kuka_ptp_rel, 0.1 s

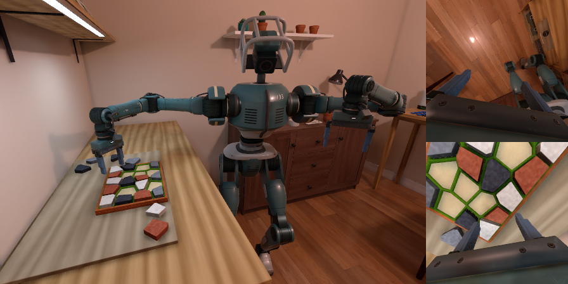R joints 90 112 -89 90 -88 91 97, 230 -646 76, 2 3 -100, 88 -47 0, 77. L joints 96 57 -73 122 -74 107 38, 357 223 186, -1 0 -100, -50 -87 0, 110. Torso joints 351. Base. Camera 1005 -291 462, -93 6 -36, 7 100 -1

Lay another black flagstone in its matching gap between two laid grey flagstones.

R: PTP_REL {A1 -0.16, A2 0.08, A3 0.06, A4 -3.77, A5 -0.02, A6 -0.26, A7 5.61}
